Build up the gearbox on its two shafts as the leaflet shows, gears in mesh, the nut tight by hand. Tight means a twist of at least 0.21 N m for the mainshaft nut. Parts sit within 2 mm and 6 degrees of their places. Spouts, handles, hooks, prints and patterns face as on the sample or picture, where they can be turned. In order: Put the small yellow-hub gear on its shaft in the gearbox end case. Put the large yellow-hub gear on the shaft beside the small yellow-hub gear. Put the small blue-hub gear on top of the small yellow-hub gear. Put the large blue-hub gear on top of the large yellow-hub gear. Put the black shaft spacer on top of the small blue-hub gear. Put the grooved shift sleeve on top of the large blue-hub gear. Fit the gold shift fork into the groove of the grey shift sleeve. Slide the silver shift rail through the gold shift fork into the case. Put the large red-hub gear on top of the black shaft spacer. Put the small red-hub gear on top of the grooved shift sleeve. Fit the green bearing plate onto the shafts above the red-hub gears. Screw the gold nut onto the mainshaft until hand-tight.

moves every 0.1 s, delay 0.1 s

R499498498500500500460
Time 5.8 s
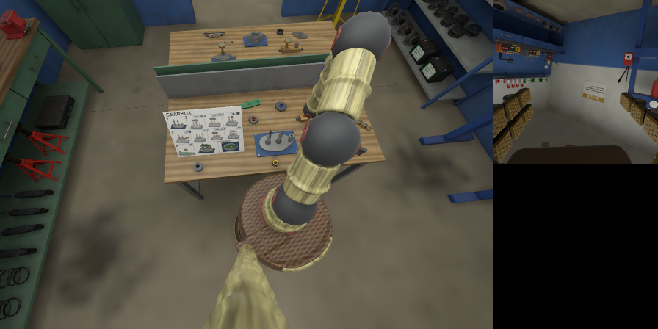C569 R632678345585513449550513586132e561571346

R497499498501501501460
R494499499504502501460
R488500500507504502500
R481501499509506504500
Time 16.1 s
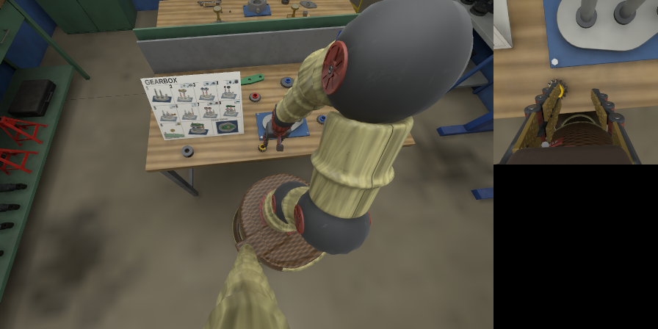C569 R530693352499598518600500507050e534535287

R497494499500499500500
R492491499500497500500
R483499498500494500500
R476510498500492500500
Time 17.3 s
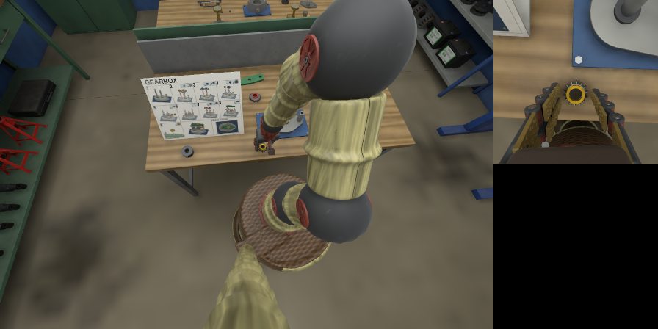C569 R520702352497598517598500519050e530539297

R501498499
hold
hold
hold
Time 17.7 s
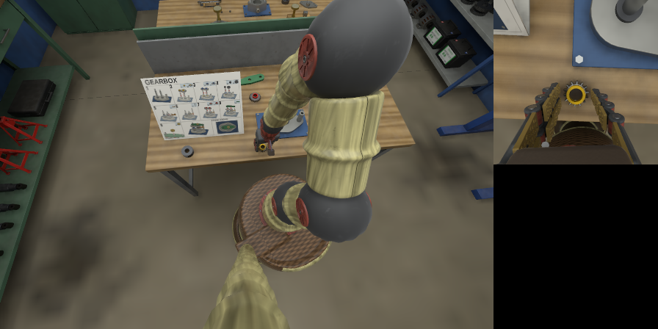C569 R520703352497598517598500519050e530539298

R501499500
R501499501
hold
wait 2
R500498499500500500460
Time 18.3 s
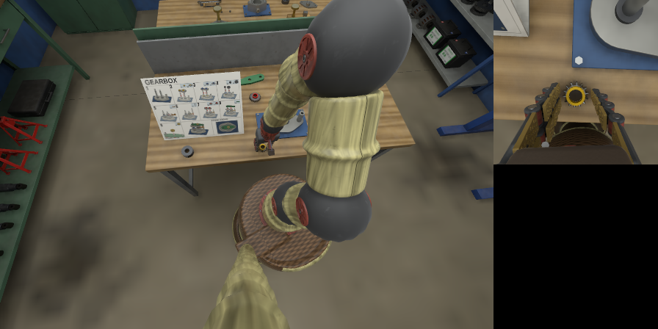C569 R520703352497598517598500519050e530539298

R500499499500500500460
R501499500500500500460
hold
R501498500500500500460
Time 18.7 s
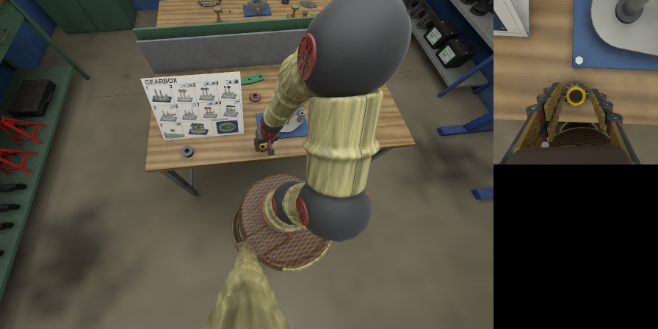C569 R520703352497598517598500519044e530539298

R501499499500500500460
hold
hold
hold
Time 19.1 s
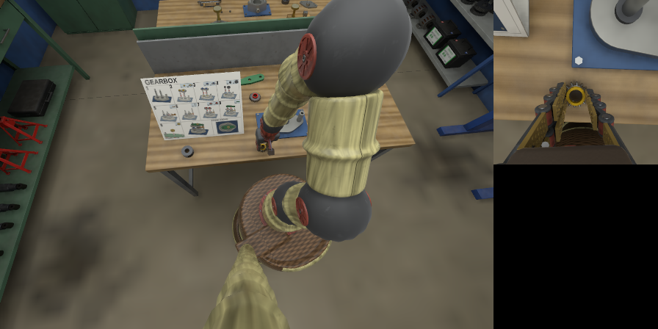C569 R520703352497598517598500519031e530539298

hold
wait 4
R500491499
R501482500
R502470503
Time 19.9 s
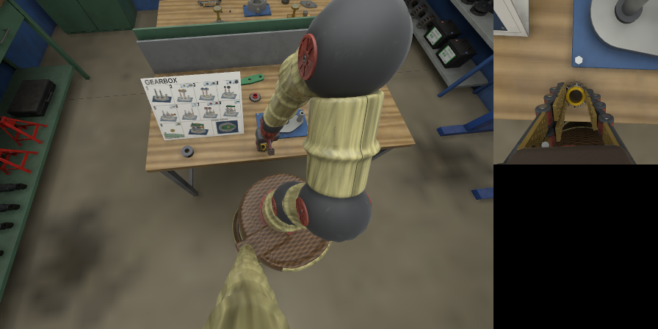C569 R520702352497598517598500519031e530539296

R503461505500502500500
R506454512500503500500
R508452519500503500500
R510452524500503500500
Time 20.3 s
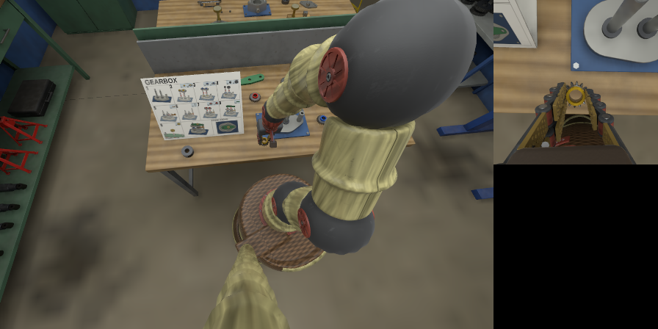C569 R521686355497598517599500517031e533533283

R511453527500504500500
R512455530500504500500
R513458532500504499500
R514461534500504499500
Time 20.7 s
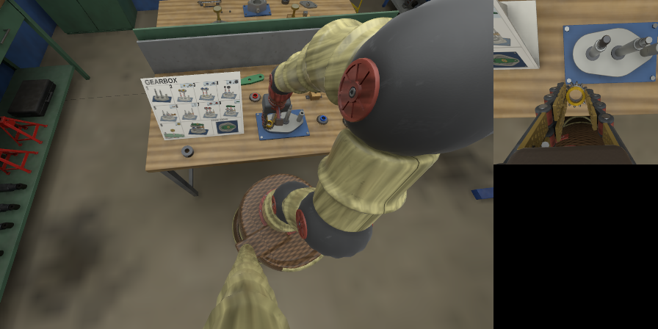C569 R525667366498598517599500512031e534530276

R515465536500503500500
R515476536500503500500
R514488533
R509502521501501499500
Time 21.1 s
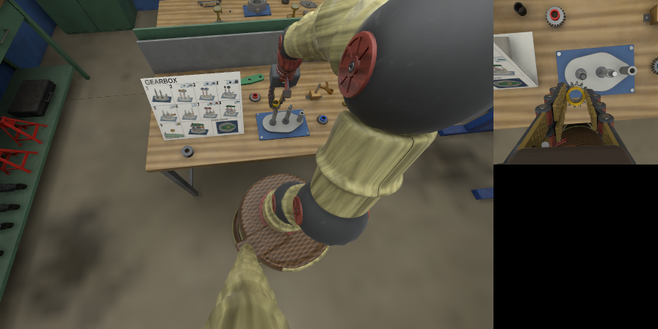C569 R531653382499599516600500507031e535529282

R504510508
R501508500
R500502498501501500500
R500498498
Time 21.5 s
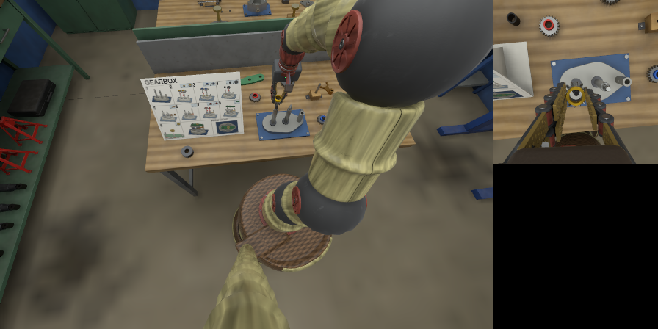C569 R533656387500599517600499506031e535530287

hold
hold
hold
R501505498501501500500
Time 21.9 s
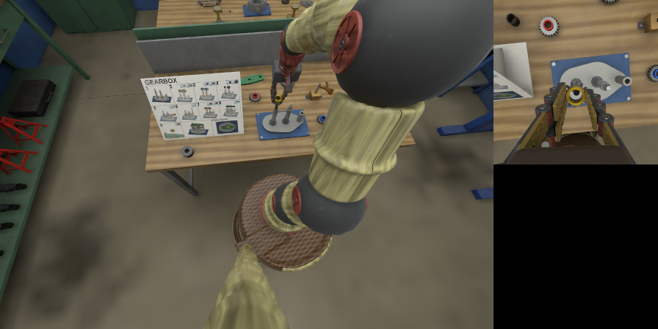C569 R533656387500598517600499505031e535530288

R502512497501502500500
R501520498
R500525499
R500524499
